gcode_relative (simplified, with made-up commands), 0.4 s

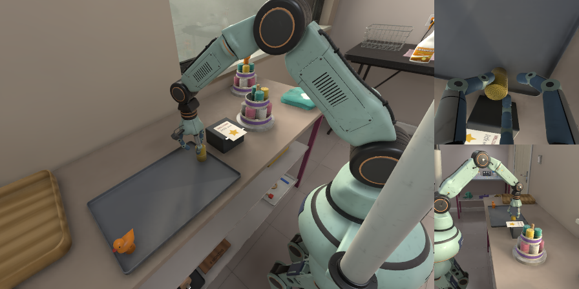R 528 151 74, 0 -1 -100, 96 -29 0, 46, tips 0 -32 146, 25 14 146, -27 16 147. Base. Camera 9 504 595, 56 -52 -64, -71 -71 -5

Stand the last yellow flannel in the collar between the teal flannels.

G91 G1 X0.0 Y0.0 Z0.0 A0.0 B0.0 C0.0 S41.4
M100 (thumb) 0.0 -0.2 1.1
M100 (index) -4.5 -2.4 0.0
